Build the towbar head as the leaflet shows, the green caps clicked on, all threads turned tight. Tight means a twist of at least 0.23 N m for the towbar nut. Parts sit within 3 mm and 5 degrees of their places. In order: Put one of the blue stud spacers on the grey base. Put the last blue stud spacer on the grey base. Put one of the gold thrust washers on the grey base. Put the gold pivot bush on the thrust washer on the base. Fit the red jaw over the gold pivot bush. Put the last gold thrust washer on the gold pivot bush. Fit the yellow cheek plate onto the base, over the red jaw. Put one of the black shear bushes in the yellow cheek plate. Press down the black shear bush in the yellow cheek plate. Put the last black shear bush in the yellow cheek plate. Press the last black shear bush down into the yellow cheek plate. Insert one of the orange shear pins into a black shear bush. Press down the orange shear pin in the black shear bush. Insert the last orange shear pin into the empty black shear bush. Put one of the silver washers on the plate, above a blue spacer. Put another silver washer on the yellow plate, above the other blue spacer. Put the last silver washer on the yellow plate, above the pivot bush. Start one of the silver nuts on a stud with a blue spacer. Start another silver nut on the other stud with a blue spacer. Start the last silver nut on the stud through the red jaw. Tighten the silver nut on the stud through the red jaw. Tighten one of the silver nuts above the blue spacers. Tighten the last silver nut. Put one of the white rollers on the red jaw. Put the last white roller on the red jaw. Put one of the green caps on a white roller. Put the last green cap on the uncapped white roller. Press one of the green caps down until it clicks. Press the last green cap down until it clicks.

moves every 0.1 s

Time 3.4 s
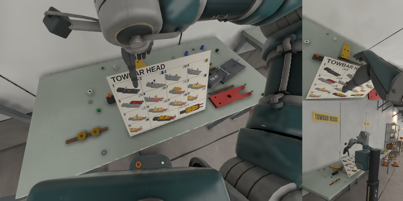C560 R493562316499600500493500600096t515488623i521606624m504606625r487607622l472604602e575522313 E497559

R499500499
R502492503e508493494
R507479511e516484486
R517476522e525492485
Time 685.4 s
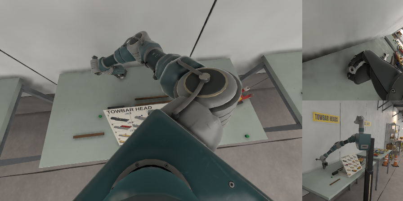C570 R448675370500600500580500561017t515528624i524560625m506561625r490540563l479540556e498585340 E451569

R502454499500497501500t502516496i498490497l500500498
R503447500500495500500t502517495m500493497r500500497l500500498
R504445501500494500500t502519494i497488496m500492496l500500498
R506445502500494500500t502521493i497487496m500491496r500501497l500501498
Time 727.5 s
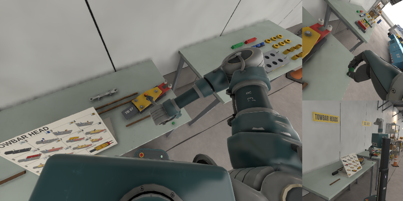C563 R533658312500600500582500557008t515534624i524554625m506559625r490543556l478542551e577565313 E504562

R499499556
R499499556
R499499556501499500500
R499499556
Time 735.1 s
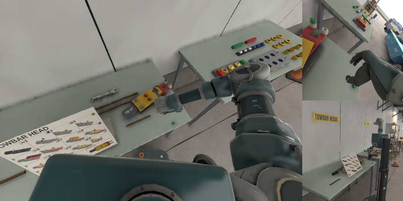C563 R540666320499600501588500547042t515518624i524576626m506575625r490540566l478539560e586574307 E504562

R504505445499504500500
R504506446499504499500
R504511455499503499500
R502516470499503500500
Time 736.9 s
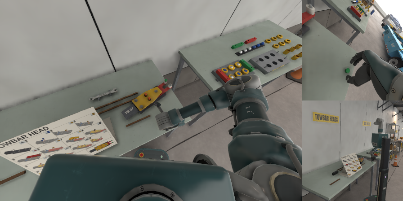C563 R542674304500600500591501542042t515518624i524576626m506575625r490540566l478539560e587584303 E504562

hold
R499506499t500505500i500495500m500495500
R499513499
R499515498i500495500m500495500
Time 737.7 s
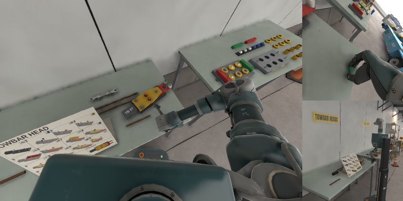C563 R542681303500600500591501542024t515526624i524565626m506565625r490540566l478539560e585588302 E504562

Rt500504500i500494500m500495500
Rt499504500i500494500m500495500
Rt499504500i500494500m500495500
Rt500504500i500494500m500495500
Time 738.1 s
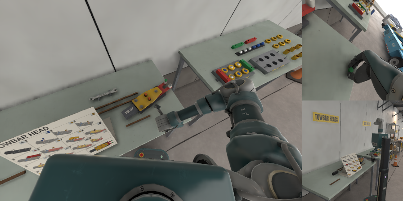C563 R542681303500600500591501542013t515530625i524558626m506559626r490540566l478539560e585588302 E504562

Rt500505500i500494500m500495500
Rt500502499i500498499m500499499
Rt501510497i499495498m500497498r500500499l500500499
Rt502517494i498493496m500493496r500500497l501500497
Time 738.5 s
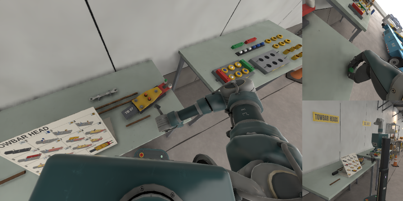C563 R542681303500600500591501542010t515532624i524556626m506558625r490540565l478539559e585588302 E504562

R499498499t502521493i498490496m499491496
R499494499r500500497l501501497
R499482501m499490496r500500497l501501497
R499471505
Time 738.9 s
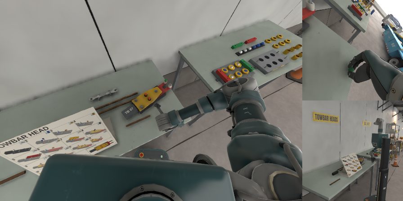C563 R542676304499600500591501542008t515533624i525555625m505558625r490540561l479540555e586586302 E504562

R499470522500499499500m500490495r500500497l500500498
R499476539500498499500r500501497l500500498
R498483550
R498488552500499500500r500501497l500501498
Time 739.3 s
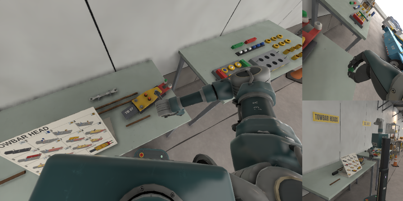C563 R542667320500600500590500544008t515533624i525555625m505557625r490541558l479540553e587576305 E504562

R498490553500498500500
R498490553501498500500
R498490552501498500500m500491496r500501499l500501499
R498490552
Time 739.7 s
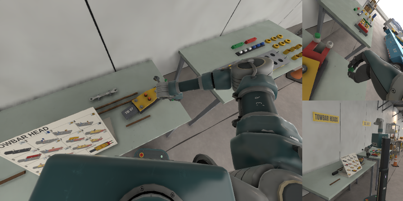C563 R541663343500600500589500546008t515533624i525555625m505557625r490542556l478541551e584570309 E504562

R498490553500499500500
R498490552500498500500
R498491552
R499494549501498500500
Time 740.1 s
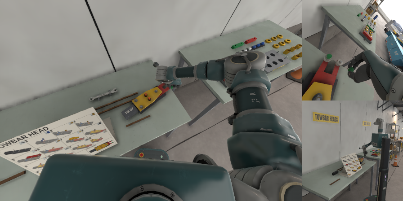C563 R541659365500600499588500548008t515533624i525555625m506557625r490542556l478542551e578568312 E504562

R498504536
R499512521
R499511508
hold
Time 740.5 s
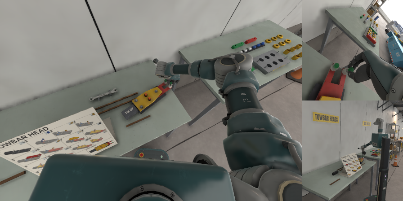C563 R541662374500600500587500549008t515533624i525555625m506557625r490542556l478542551e572571313 E504562

hold
R499500498
hold
R499500499
hold
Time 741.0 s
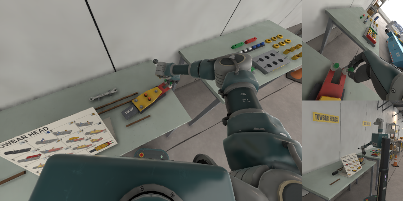C563 R541662374500600500587500549008t515533624i525555625m506557625r490542556l478542551e572571313 E504562

hold
R499502499502500499500
R499504499503500498500
R499505498503500498500
R499503499
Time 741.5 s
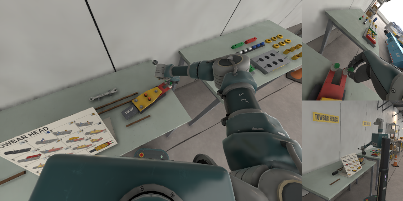C563 R541664374502600503587497549008t515533624i525555625m506557625r490542556l478542551e571572313 E504562

R499502499
R499502499
R499502498
R499503499
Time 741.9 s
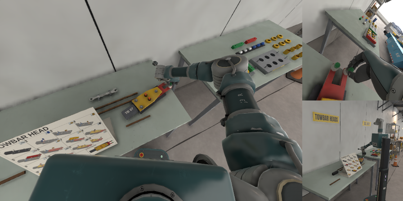C563 R541665374502600504587497549008t515533624i525555625m506557625r490542556l478542551e571573313 E504562

R499503499
R499504499
R499504499
R500503499
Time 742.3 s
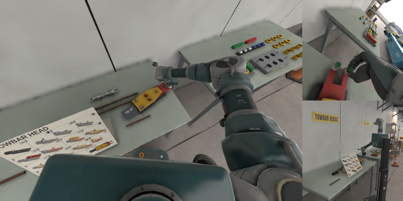C563 R541667374502600504587497549008t515533624i525555625m506557625r490542556l478542551e570574313 E504562

R500502499t501519493i497490496r499501499
hold
hold
Rt500514495i498493497m500493496
Rt500505499i499497499m500497499
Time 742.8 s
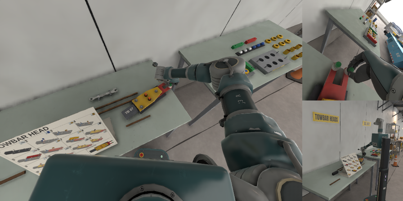C563 R541667374502600504587496549008t515533624i524555625m506557625r490543556l478542551e570574313 E504562

Rt500499500i500501500m500501500
Ri500501500m500501500
Rt500499500i500502500m500502500
Rt500498500i500502500m500502500
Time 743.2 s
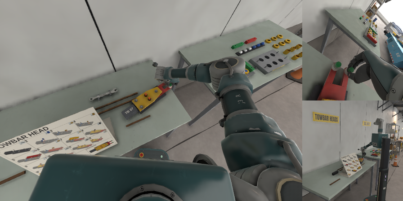C563 R541668374502600504587497549012t515531624i524557625m506559625r490543556l478542551e570574313 E504562

Rt500495500i500508500m500507500r500499502l500499501
Rt501492500i500512500m500510500
Rt500495500i500509500m501511500r500500505l501498505
Rt500499500m501504500r500499503l501499504
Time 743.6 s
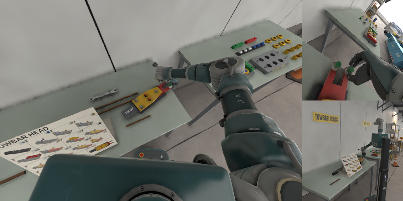C563 R541668374502600504587497549029t515524624i524568625m506570625r490542559l478540554e570575313 E504562

Rr500499507
Ri499500500m500498500l501499503
R498497499r500499505
R497487497500499500500r500500502l501499503
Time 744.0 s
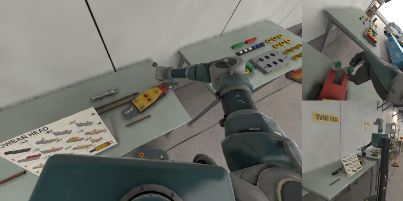C563 R541667374502600503587497549028t515525624i524568625m506568625r490540565l479539558e570574313 E504562

R496478495500498500500r500500501l500500502
R492479490500497500500
R488488486500496500500
R490494490
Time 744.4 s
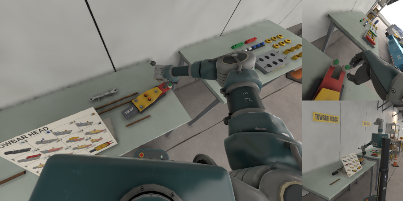C563 R537660370502600504585497553027t515525624i523568625m506568625r490540566l479539559e573569314 E504562

hold
hold
hold
hold
Rt515505500i501511501m500505502r500500501
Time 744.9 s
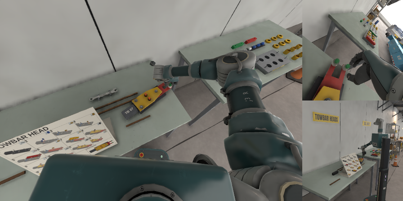C563 R537660370502600504585497553027t515525624i523568625m506568625r490540566l479539559e573569314 E504562

Rt539525492i503536498m500526505r500500517l500499504
Rt550544477i503556486m499558497r497526548l497508529
Rt536558461i502560473m498570482r491578547l488542544
Rt503559455i500536479m498557472r493598516l478576525
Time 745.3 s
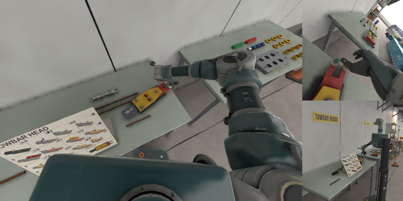C563 R537660370502600504585497553043t567565605i527623614m506623624r487565615l476546589e573569314 E504562

Rt493537469i500516487r496576487l481571501
Rt489518486i500506494m499508493r500532482l491537489
Rt493503500i501500500m500491508r500509493l498510493
Rt494493510i502491508m500448524r501478514l501495503
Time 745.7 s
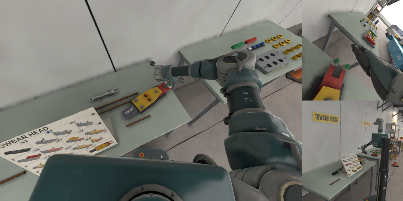C563 R537660370502600504585497553027t559602575i527640600m504649607r483640602l457614593e573569314 E504562

Rt489485516i502477518m501403501r505423512l509459512
Rt482480516i502479515m501403454r507399474l518426489
Rt479483510i500480512m500441441r506426441l518433460
Rt485490506m500485460l515465454
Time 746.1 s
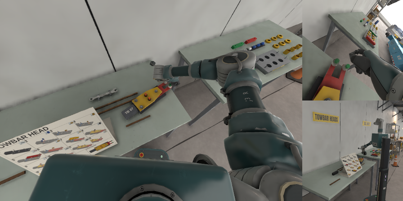C563 R537660370502600504585497553000t540583593i529616618m505540580r489539585l473542585e573569314 E504562

Rt493496501
Rt498498501i500498501m500501494r500501494l500501492
R498499497r500500498l500500497
R491496489499497500500t500498500r500501499l500501496
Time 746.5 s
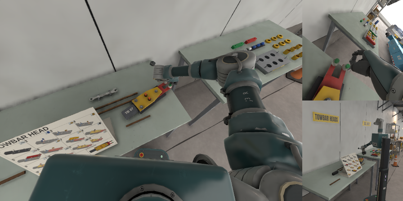C563 R537660369502600504585497553000t533579595i528610621m505540565r490537560l478537557e573569314 E504562

R484494481498495501500l501500498
R482499480497494501500l500501498
R485506484498495501500
R491507490499497501500
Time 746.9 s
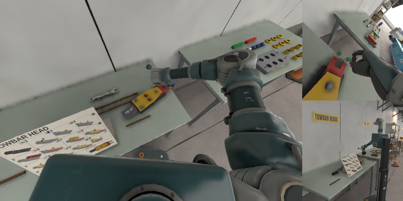C563 R531660362500600501580499559000t533578594i528610621m505540564r490538559l478538554e573569314 E504562

hold
hold
R499500499
R499500499
hold
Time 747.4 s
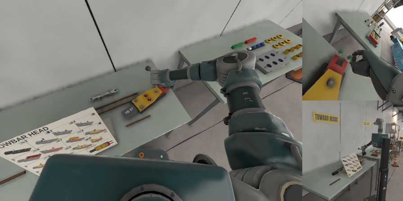C563 R530661361500600500580500560000t533578594i528610622m505540564r490538559l478538554e573569314 E504562

hold
R499505498
R498510497
R498510497
R498506498
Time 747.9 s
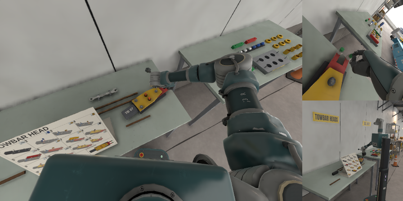C563 R530664361500600500580500560000t533578594i528610622m505540564r490538559l478538554e572571313 E504562

R498505498
R498506497
R497507496
R497509495
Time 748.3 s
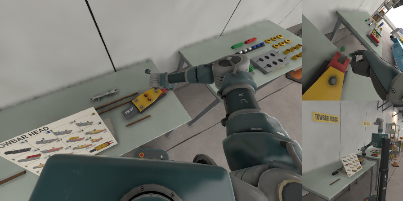C563 R530666361500600501580499560000t533578594i529613620m505540564r490538559l478538554e571573314 E504562

R497511495i500497501
R498512496
R499514495497500501500
R499516495i500493503
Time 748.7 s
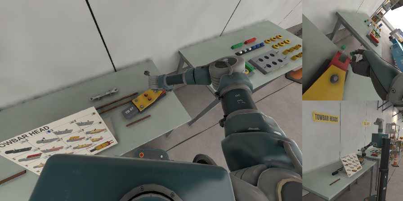C563 R529668361502600504580496560000t533578594i529618617m505540564r490538559l478538554e570574315 E504562

R498518494i500491504
R499518494i500489505
R500517495i500485507
Ri499483508
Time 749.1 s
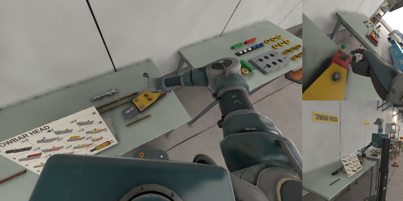C563 R528669361504600506580494560000t533578594i530623614m505540564r490538559l478538554e568576315 E504562

Ri499481509
Ri499479509
R502513497i499477510
R503508499i498476510
R504502501i498475510
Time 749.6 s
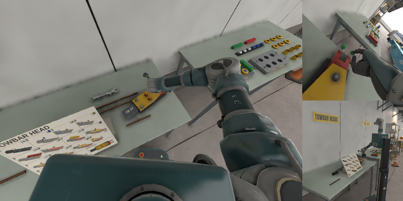C563 R529669361504600506580493560000t533578594i530620617m505540564r490538559l478538554e568575315 E504562

R503498501i498475509
R502496501i498476507
R501494500i497476506
R499493499
